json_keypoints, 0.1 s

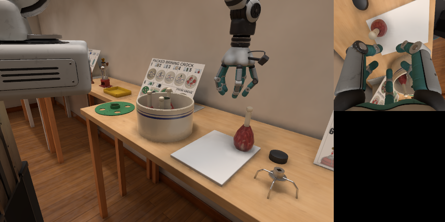R 628 87 1091, -1 0 -100, -66 75 0, 59, tips 0 -38 147, 36 -12 147, 22 30 146, -22 30 147, -35 -11 147. Base. Camera 170 -446 1269, 34 87 -36, 93 -36 2
{"arm": {"points": [629.1, 87.2, 1211.3, 654.6, 57.7, 1091.2, 602.2, 117.0, 1091.5], "thumb": [0.0, -37.7, 146.8], "index": [35.9, -11.9, 146.8], "middle": [21.9, 30.3, 146.3], "ring": [-22.1, 30.4, 146.5], "little": [-35.2, -11.5, 146.6]}, "base": [0.0, 0.0, 0.000]}

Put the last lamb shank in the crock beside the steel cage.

{"arm": {"points": [664.6, 58.4, 1207.2, 689.8, 27.1, 1087.3, 639.7, 89.0, 1087.1], "thumb": [0.0, -37.8, 146.8], "index": [36.0, -12.1, 146.8], "middle": [22.2, 29.9, 146.2], "ring": [-22.4, 29.9, 146.4], "little": [-35.3, -11.6, 146.5]}, "base": [0.1, 0.0, 0.000]}
